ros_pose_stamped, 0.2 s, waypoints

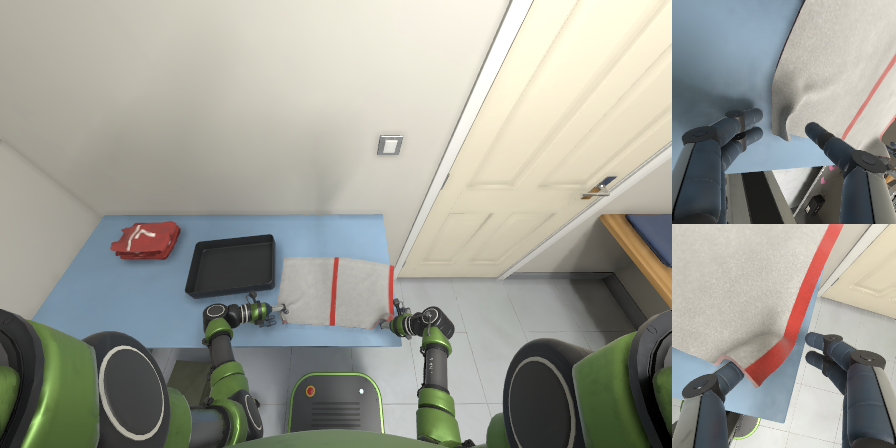R 366 -216 860, 45 6 -89, 34 -93 11, 47, tips 0 -32 145, 12 31 147, -12 31 147. L 371 218 859, 15 -44 -88, 33 -82 47, 46, tips 0 32 145, 12 -31 147, -12 -31 147. Base. Head 0 54. Camera 105 0 1820, 59 0 -81, 0 -100 0
right_pose: {position: {x: 0.3662, y: -0.2156, z: 0.8597}, orientation: {x: 0.955, y: 0.183, z: 0.231, w: 0.013}}
right_gripper: {position: 0.0465}
right_thumb: {thumb_x: 0.0000, thumb_y: -0.0324, thumb_z: 0.1455}
right_index: {index_x: 0.0115, index_y: 0.0312, index_z: 0.1468}
right_middle: {middle_x: -0.0115, middle_y: 0.0311, middle_z: 0.1466}
left_pose: {position: {x: 0.3705, y: 0.2182, z: 0.8590}, orientation: {x: 0.953, y: 0.182, z: 0.035, w: 0.240}}
left_gripper: {position: 0.0460}
left_thumb: {thumb_x: 0.0000, thumb_y: 0.0322, thumb_z: 0.1452}
left_index: {index_x: 0.0115, index_y: -0.0311, index_z: 0.1465}
left_middle: {middle_x: -0.0115, middle_y: -0.0307, middle_z: 0.1467}
base: {forward: 0.0000, left: 0.0000, turn_left: 0.000}
head: {pan: 0.001, tilt: 0.943}

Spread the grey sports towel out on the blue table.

right_pose: {position: {x: 0.3598, y: -0.2140, z: 0.8596}, orientation: {x: 0.959, y: 0.182, z: 0.218, w: 0.011}}
right_gripper: {position: 0.0469}
right_thumb: {thumb_x: 0.0000, thumb_y: -0.0325, thumb_z: 0.1454}
right_index: {index_x: 0.0115, index_y: 0.0314, index_z: 0.1467}
right_middle: {middle_x: -0.0115, middle_y: 0.0313, middle_z: 0.1465}
left_pose: {position: {x: 0.3703, y: 0.2198, z: 0.8620}, orientation: {x: 0.953, y: 0.182, z: 0.035, w: 0.240}}
left_thumb: {thumb_x: 0.0000, thumb_y: 0.0325, thumb_z: 0.1452}
left_index: {index_x: 0.0115, index_y: -0.0312, index_z: 0.1465}
left_middle: {middle_x: -0.0115, middle_y: -0.0309, middle_z: 0.1467}
base: {forward: 0.0001, left: 0.0000, turn_left: 0.000}
